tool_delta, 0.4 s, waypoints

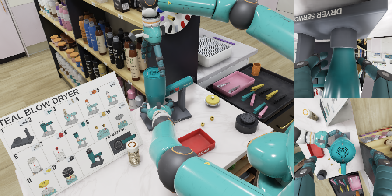R -11 457 817, -2 100 0, -38 -1 93, 126, tips 0 -75 146, 12 74 146, -12 73 146. L -11 650 814, -9 34 94, -100 -1 -9, 74, tips 0 46 145, 12 -45 146, -12 -46 147. Base. Camera 735, -5 60 80, 100 8 0

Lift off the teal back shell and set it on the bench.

R500499517500500500481t500512500i500486500m500487500 L500500500500500500501t500500500i500499500m500500500 B500500500
